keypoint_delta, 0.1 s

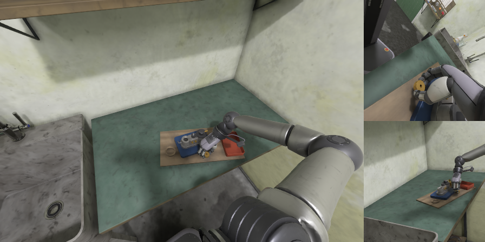R 112 607 342, 0 100 0, -92 0 -40, 20, tips 13 22 104, 20 56 105, 5 55 105, -9 36 47. Base. Head -30 48. Camera 646, 0 74 67, 100 0 0

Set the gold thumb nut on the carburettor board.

R501514500486499494512499508t501514496i499494498m500493498r500499500 B500500500 E501500
